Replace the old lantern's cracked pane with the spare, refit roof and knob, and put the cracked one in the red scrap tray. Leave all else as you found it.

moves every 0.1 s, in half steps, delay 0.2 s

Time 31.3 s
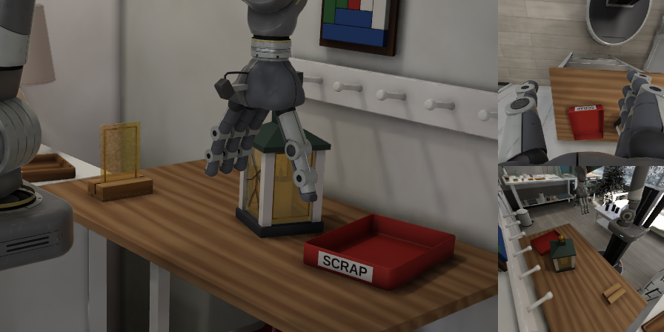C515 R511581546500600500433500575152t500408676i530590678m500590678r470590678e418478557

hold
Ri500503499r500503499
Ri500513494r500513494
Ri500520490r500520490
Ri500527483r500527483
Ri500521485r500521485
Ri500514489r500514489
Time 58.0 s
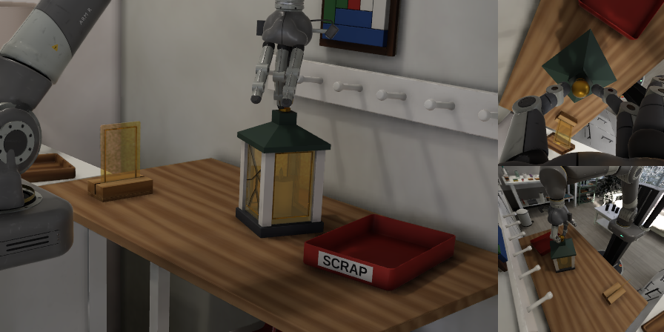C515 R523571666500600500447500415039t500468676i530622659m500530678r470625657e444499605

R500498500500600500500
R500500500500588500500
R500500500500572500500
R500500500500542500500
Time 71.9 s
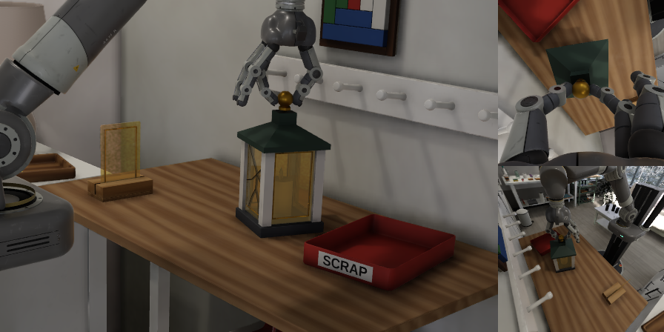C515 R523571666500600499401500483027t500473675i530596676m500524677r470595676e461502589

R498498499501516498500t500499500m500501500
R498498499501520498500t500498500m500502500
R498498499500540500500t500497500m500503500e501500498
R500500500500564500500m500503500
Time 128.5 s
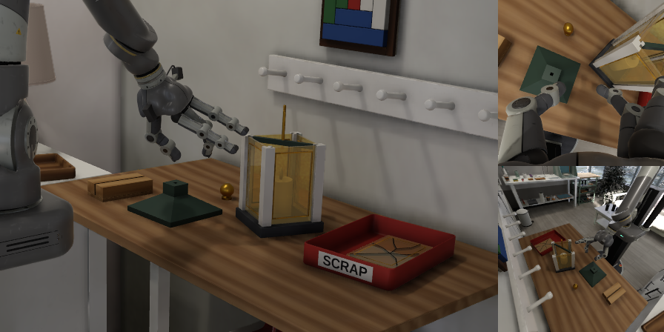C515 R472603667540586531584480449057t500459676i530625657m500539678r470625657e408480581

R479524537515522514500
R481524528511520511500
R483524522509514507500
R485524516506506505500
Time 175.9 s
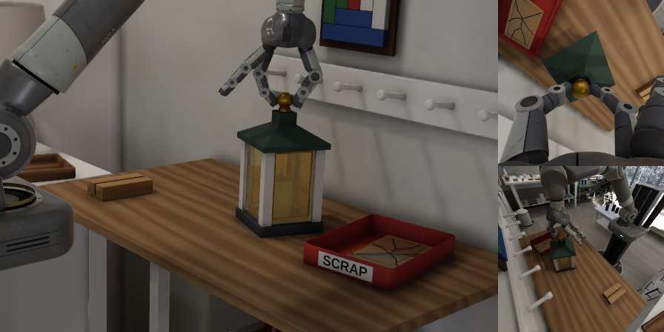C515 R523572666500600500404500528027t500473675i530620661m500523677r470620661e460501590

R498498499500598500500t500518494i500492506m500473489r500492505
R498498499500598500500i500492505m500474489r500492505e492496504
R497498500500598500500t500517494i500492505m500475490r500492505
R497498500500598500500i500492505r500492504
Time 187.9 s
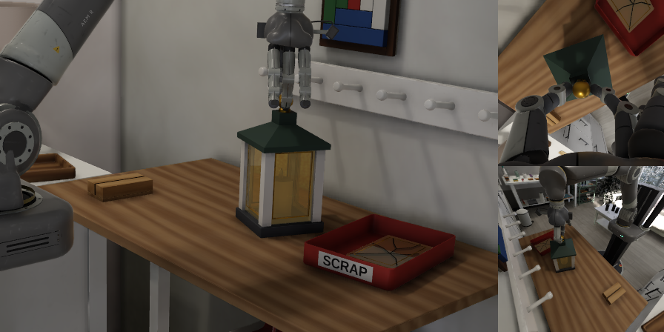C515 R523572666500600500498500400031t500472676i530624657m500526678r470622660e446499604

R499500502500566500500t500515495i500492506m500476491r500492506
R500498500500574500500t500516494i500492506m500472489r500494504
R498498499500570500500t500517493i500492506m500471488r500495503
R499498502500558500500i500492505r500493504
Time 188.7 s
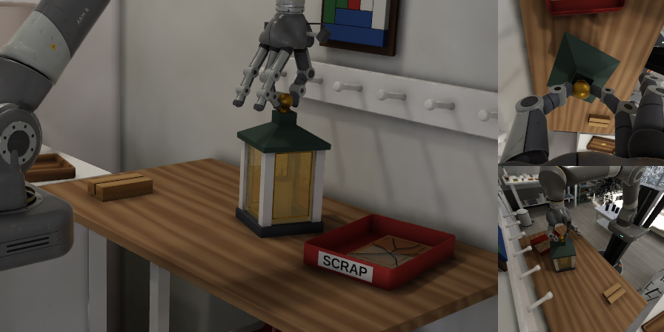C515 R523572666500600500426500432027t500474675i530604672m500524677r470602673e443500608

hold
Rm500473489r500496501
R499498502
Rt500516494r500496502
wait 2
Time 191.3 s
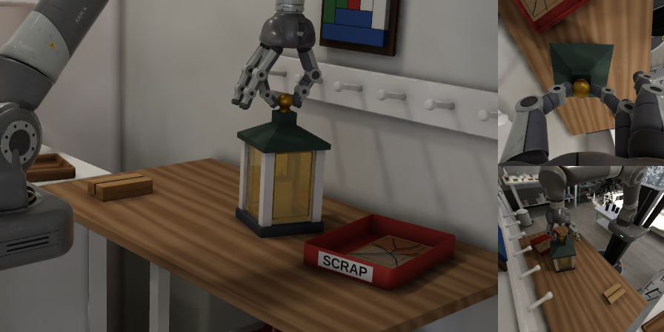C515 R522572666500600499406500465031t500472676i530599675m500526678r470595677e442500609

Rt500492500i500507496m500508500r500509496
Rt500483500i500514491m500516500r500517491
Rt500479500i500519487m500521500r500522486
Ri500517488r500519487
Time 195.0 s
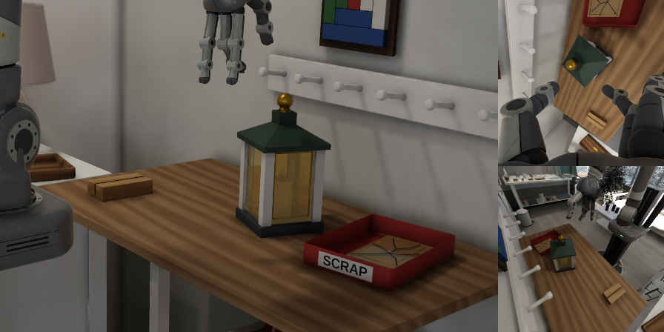C515 R504546650535588531451546426079t500448676i530619662m500550678r470624657e408477561

hold
hold
hold
hold
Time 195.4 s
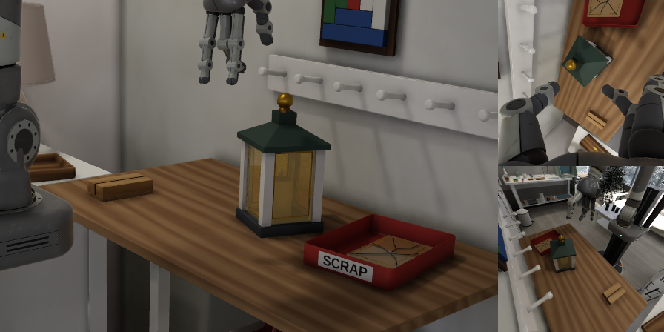C515 R504546650535588531451546426079t500448676i530619662m500550678r470624657e408477561

hold
hold
hold
hold
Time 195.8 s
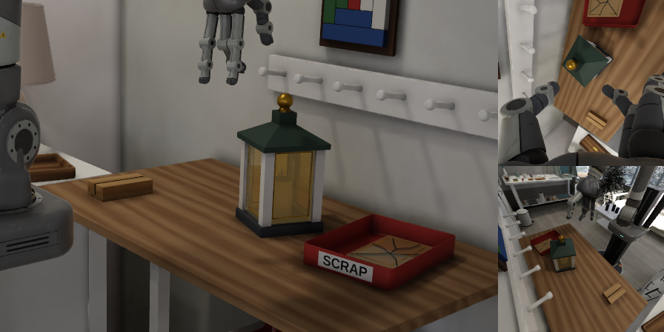C515 R504546650535588531451546426079t500448676i530619662m500550678r470624657e408477561

done
